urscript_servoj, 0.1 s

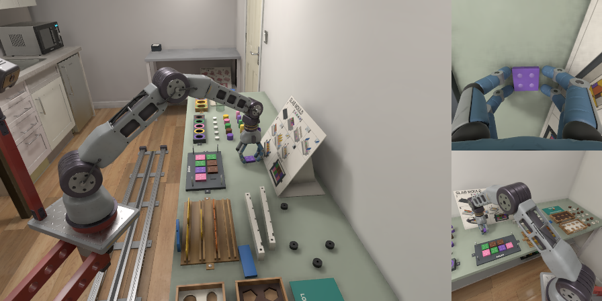R joints 38 50 70 0 60 17, 858 -435 15, 0 -1 -100, 57 -82 1, 50, tips 18 -33 147, 18 33 147, -18 33 147, -18 -33 146. Torso joints 296. Base. Camera -228 -739 708, 80 32 -50, 36 -93 -1
servoj([0.6719, 0.8682, 1.2282, -0.0067, 1.0389, 0.2989])
rq_move(154)
set_thumb([0.018, -0.033, 0.147])
set_index([0.018, 0.033, 0.147])
set_middle([-0.018, 0.033, 0.147])
set_ring([-0.018, -0.033, 0.146])
set_torso([0.296])
set_base([0.000, 0.000, 0.0000])

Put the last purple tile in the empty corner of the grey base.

servoj([0.6719, 0.8679, 1.2284, -0.0065, 1.0432, 0.2992])
rq_move(173)
set_thumb([0.018, -0.029, 0.146])
set_index([0.018, 0.028, 0.147])
set_middle([-0.018, 0.028, 0.147])
set_ring([-0.018, -0.029, 0.146])
